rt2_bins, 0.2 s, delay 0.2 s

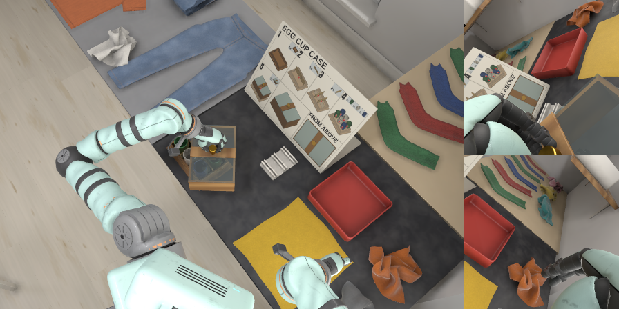R 405 9 278, 0 0 -100, 100 0 0, 81, tips 13 -10 103, 18 89 104, 3 90 105. L 304 442 193, 2 -1 -100, -94 34 -2, 15, tips 12 -23 104, 17 -49 106, 2 -51 105. Base. Camera 150 -54 1228, 17 40 -90, 92 -40 0

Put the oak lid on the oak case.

0 128 128 128 128 128 128 0 128 128 128 128 128 128 128 128 128 125 137 128 128 128 147 254 128 128 128 128 128 128 128 128 128 128 128 128
